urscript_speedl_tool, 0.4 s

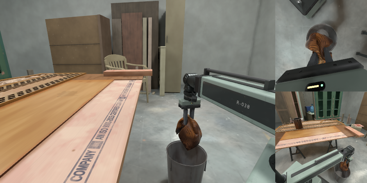R 286 418 803, 0 100 1, -99 1 -17, 23. Camera 881, -1 27 96, 100 2 0

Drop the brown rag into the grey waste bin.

speedl(in_tool([0.000, 0.000, 0.026, 0.00, 0.00, 0.02]), a=5)
rq_move(223)
